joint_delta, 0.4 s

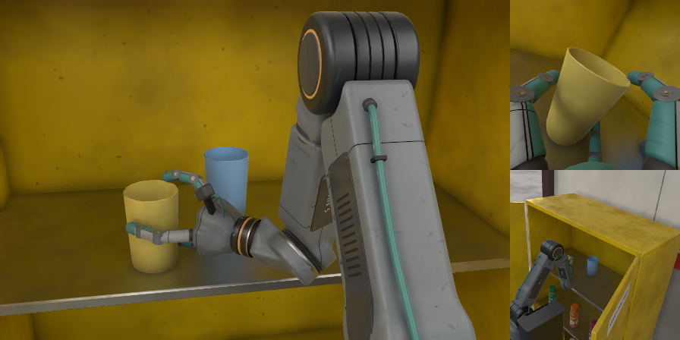R joints 89 30 134 -24 -94 134, 266 -507 83, 79 -61 -1, -61 -79 -4, 107, tips 0 -63 147, 52 30 146, -52 31 146. Torso joints 588. Camera 263 258 459, -18 -91 -37, -98 19 2

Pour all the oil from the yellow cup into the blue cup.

R500506501503495497473t500508501i483490499m517490500
